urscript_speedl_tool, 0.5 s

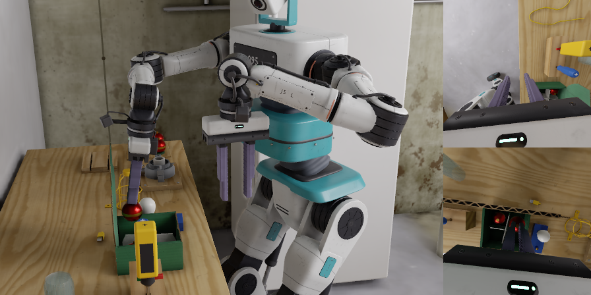R -229 599 1334, -17 99 -3, -15 0 99, 10. L 24 496 1127, 0 100 0, -96 0 -28, 40. Base. Camera 744, 0 33 94, 100 1 0

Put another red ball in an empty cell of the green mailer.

speedl(in_tool([-0.024, 0.000, 0.135, 0.00, 0.00, 0.00]), a=5) # right
rq_move(237) # right
speedl(in_tool([0.000, 0.000, 0.000, 0.00, 0.00, 0.00]), a=5) # left
rq_move(175) # left
set_base([0.000, 0.000, 0.000])
